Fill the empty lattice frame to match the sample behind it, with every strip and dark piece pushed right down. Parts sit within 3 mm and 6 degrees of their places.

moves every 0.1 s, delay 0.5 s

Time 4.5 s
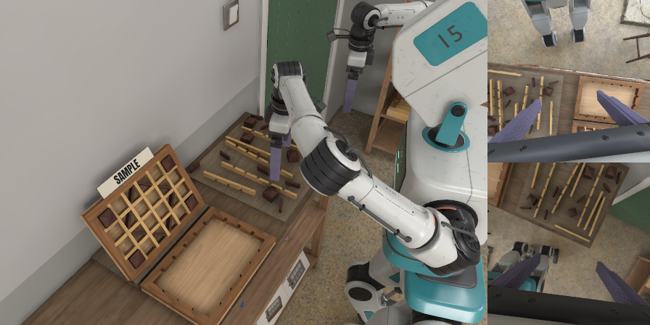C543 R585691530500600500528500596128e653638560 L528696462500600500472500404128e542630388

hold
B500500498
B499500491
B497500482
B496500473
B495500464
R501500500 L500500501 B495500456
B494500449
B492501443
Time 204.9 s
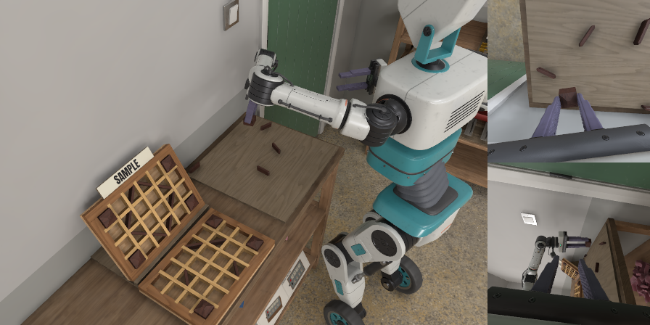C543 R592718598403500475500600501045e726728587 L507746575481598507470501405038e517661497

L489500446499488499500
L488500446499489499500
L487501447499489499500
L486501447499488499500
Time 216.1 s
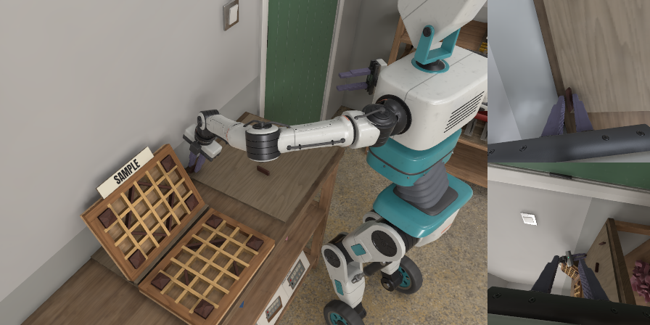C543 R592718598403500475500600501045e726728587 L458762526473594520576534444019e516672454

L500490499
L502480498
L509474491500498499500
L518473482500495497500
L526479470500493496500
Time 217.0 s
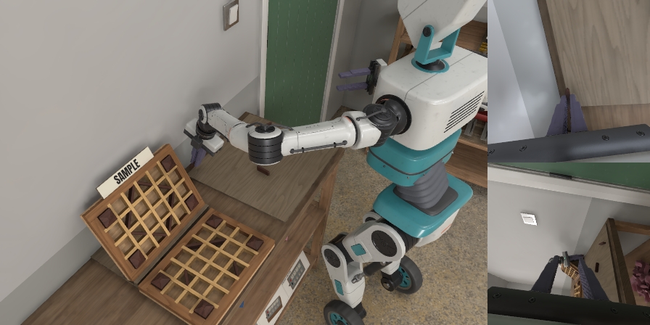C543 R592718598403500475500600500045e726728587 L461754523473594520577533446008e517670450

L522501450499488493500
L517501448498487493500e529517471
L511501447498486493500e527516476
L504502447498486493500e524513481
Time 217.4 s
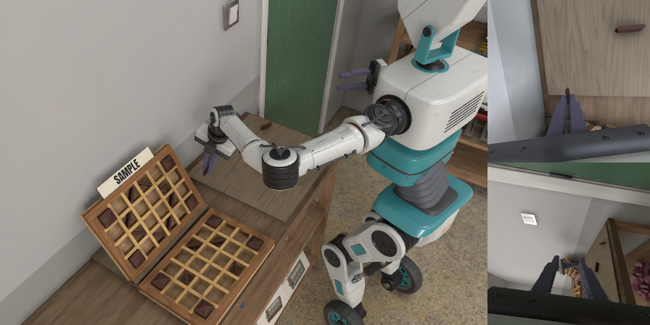C543 R592718598403500475500600501045e726728587 L474748507477596517586528457008e525674433

L498502445497487494500e520511486
L491500448498487495500
L485501449498487495500
L480501451497487495500
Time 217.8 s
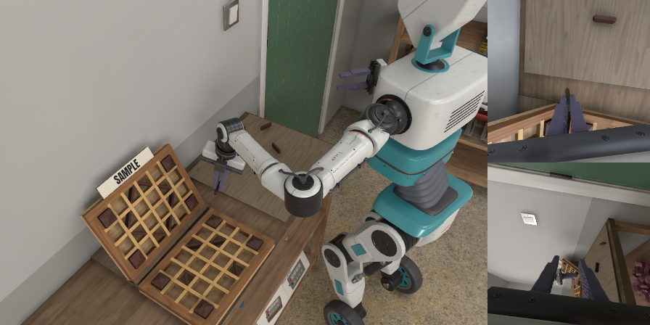C543 R592718598403500475500600501045e726728587 L483748485483598512595519474008e538680418

L475500453496488495500e493498505
L471500456497489496500
L468502459497489497500
L469504464497490498500
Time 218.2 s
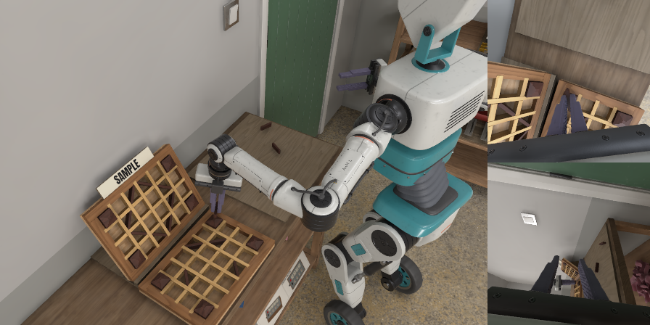C543 R592718597403500475500600501045e726728587 L481748462490599508599510493008e547685411

L472506471497492499500
L480508480497495500500
L488509489498498500500
L494506496
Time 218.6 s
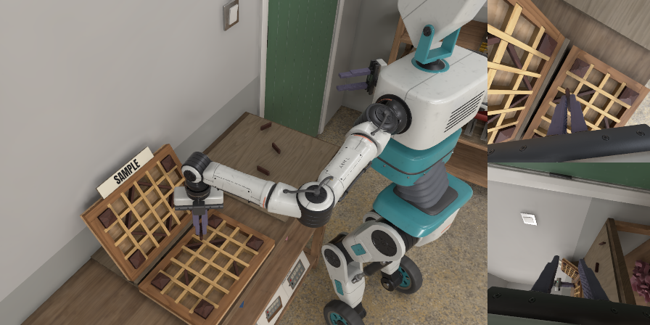C543 R592718598403500475500600500045e726728587 L471749442498600504599502511008e544684413

hold
hold
hold
hold
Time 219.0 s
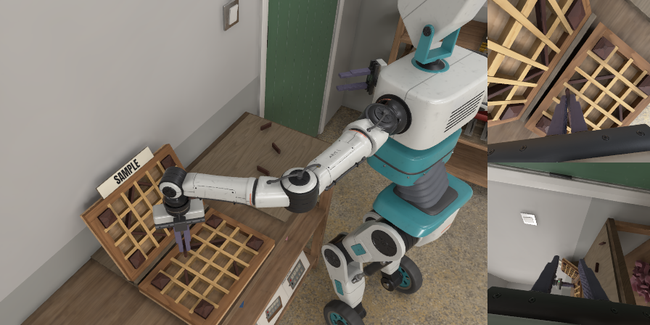C543 R591718598403500475500600501045e726728587 L461752430500600500598500522008e536679420

L500502500
L500505500
L500506500
L500506500
L500506500
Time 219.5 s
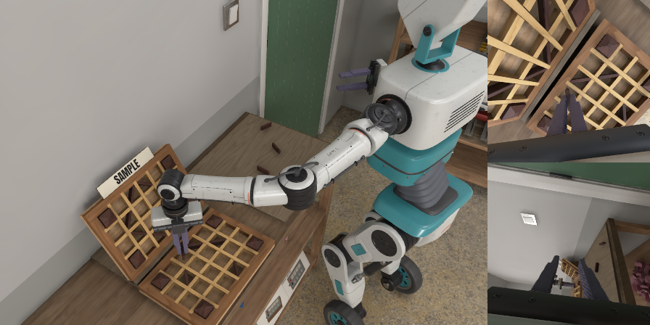C543 R592718598403500475500600501045e726728587 L460753430500600500598500521008e534678421

L500505500
L500504500
L500504500
L500504500
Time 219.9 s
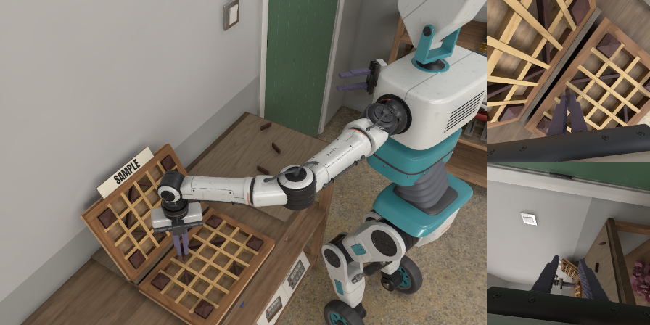C543 R592718598403500475500600501045e726728587 L460754430500600500598500521008e534678421

L500505500
L500505500
L500504500
L500502500
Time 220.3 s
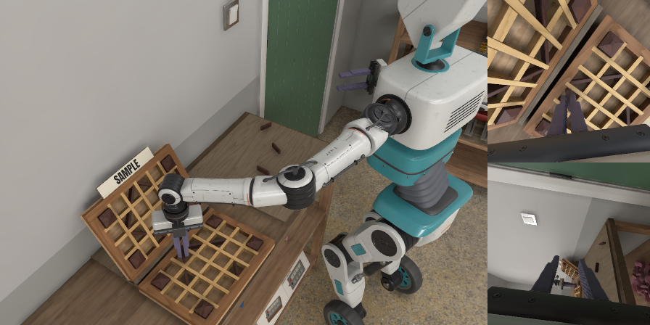C543 R592718598403500475500600501045e726728587 L460757430500600500598500521008e534678422

L500501500
hold
hold
L500500500500500500510
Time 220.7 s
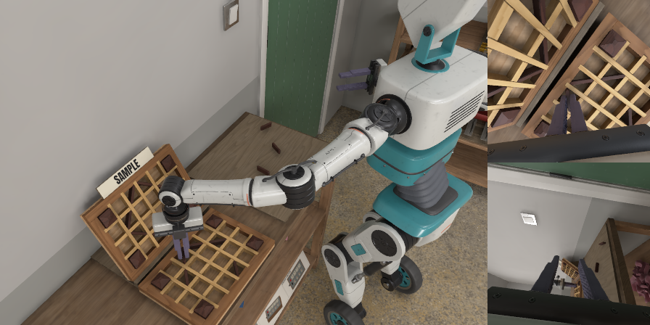C543 R592718598403500475500600501045e726728587 L460759430500600500598500521008e534678422

hold
hold
hold
L500499500500500500482
L500495500
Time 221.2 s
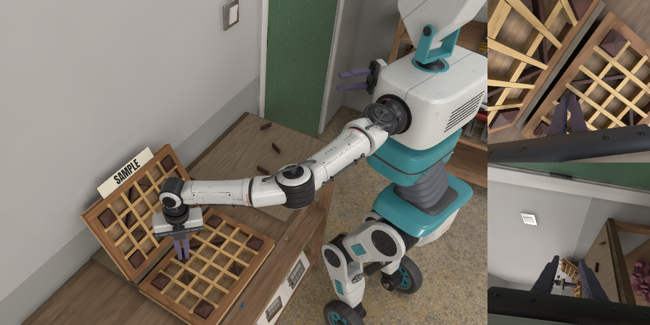C543 R592718598403500475500600501045e726728587 L460759430500600500598500521008e534678422

L500492500
L500497500
L500504500
L500508500
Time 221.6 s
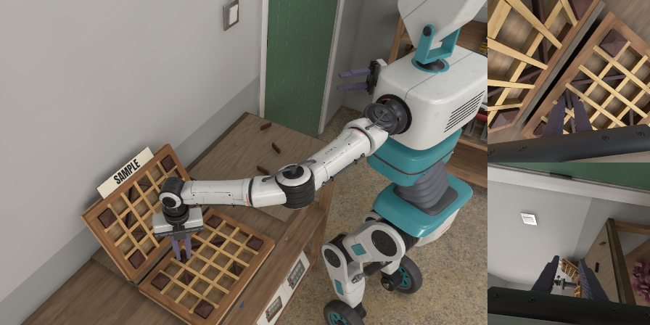C543 R592718598403500475500600501045e726728587 L460759430500600500598500521018e534678422

L500507500
L500504500
hold
hold
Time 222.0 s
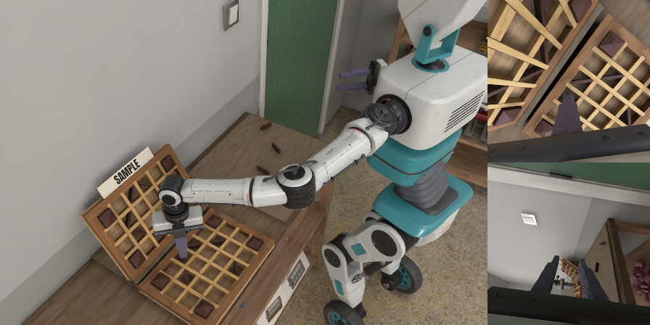C543 R592718598403500475500600501045e726728587 L460758430500600500598500521000e534678422

L501492501
L503482504e504504495
L510479517500498500500e509507491
L519483531500497500519e511507489
L525489540500497500500e511507490
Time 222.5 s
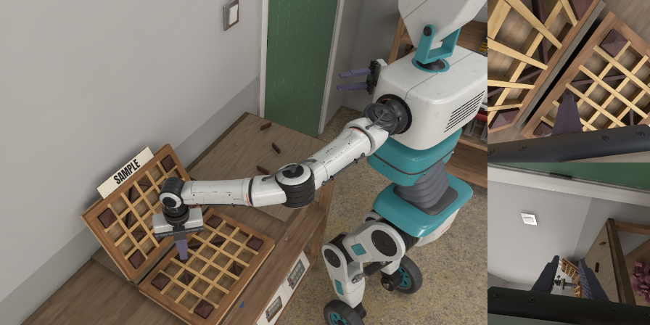C543 R592718598403500475500600501045e726728587 L460760430500600500598500521000e533678422

L528496545500497499500
L529499547500497499500
L530501547500497499500
L530500548501497499500
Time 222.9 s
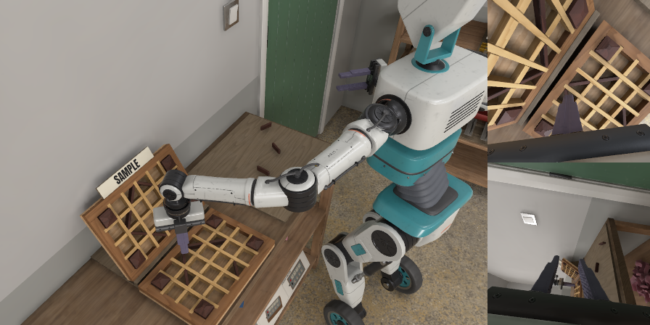C543 R592718597403500475500600500045e726728587 L462754433500600500597500523000e536679420

L529500548501497499500
L529501548501497499500e491497508
L530501548501497499500e488497512
L529500548501497499500e486495514
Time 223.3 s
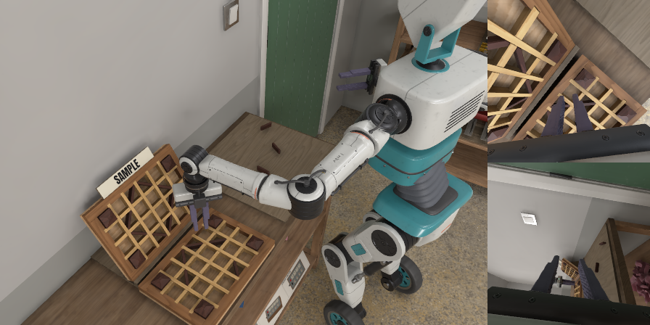C543 R591718598403500475500600501045e726728587 L473751452499600499596501527019e539681417

L529500548501497499500
L529500547501497499500
L529500547501497500500
L530500548500497500500
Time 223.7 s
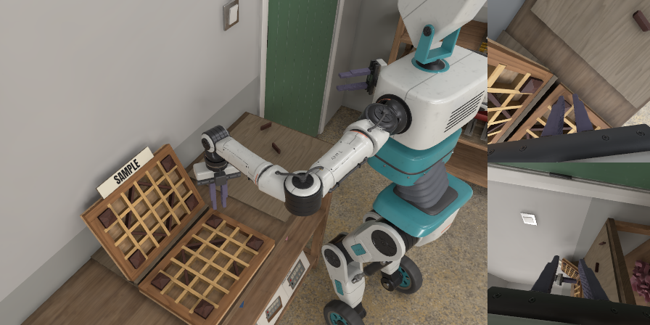C543 R592718597403500475500600500045e726728587 L485751473499600499595501531019e537679419

L529500548500497499500
L529500547501497499500e481485538
L529500547501497500500
L528499547501497500500
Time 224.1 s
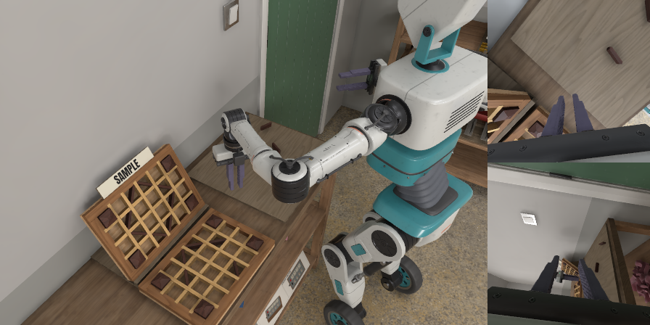C543 R591718598403500475500600501045e726728587 L498751494500600499593500536019e530676427

L529500547501497499500
L529500547501496499500
L528500546501497500500e495490552
L526502542501497500500
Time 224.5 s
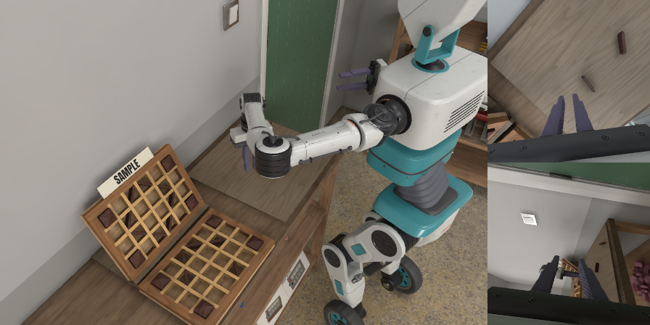C543 R591718598403500475500600501045e726728587 L510751515500600499592500540019e520670442

L521504536
L515507525
L508508514501499500500
L503505506
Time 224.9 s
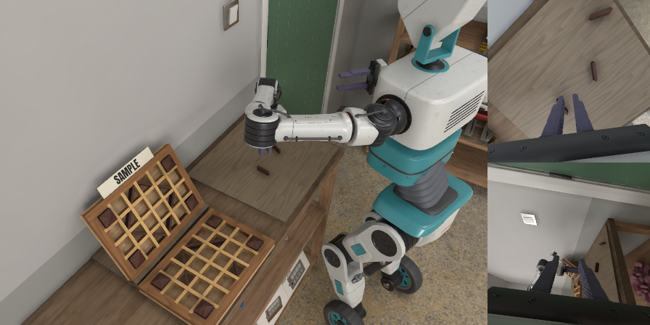C543 R591718597403500475500600501045e726728587 L523751536500600499589500545019e514665464

L501502502
L500500500
hold
hold
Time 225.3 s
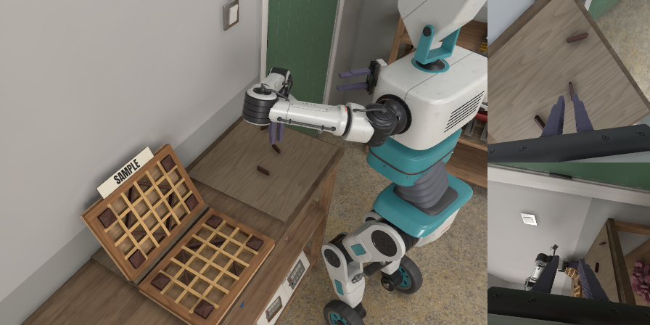C543 R592718598403500475500600500045e726728587 L532753551500600499588500547019e514664482

hold
L500506500
L500512500
L500515500
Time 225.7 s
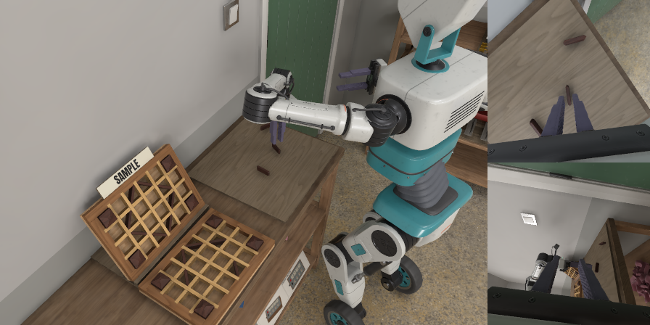C543 R592718598403500475500600501045e726728587 L533754553500600500588500548019e514664484

L500515500
L500511500
L500507499
L500503500
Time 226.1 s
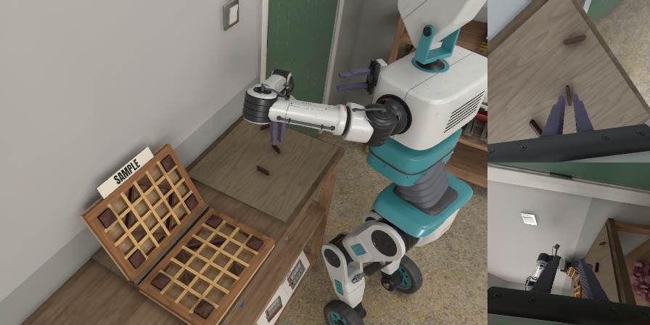C543 R592718598403500475500600501045e726728587 L533756553500600500588500548019e514665484

L500501500
hold
L500500500500500500481
hold
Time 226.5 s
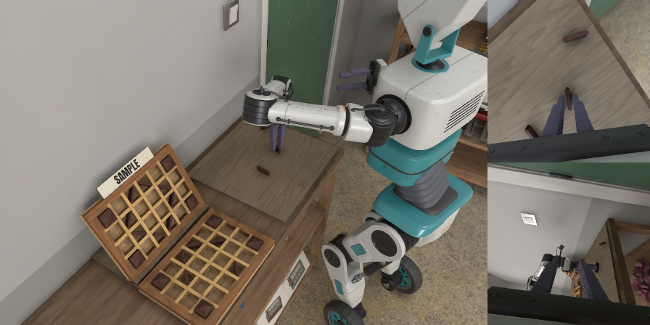C543 R591718598403500475500600501045e726728587 L533761553500600500588500548019e514668485

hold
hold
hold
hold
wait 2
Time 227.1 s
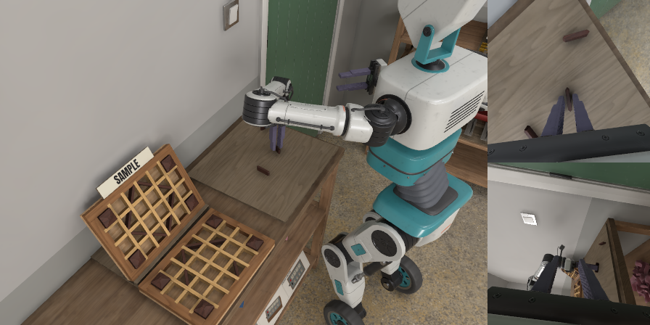C543 R592718598403500475500600501045e726728587 L533762553500600500588500548015e514668485

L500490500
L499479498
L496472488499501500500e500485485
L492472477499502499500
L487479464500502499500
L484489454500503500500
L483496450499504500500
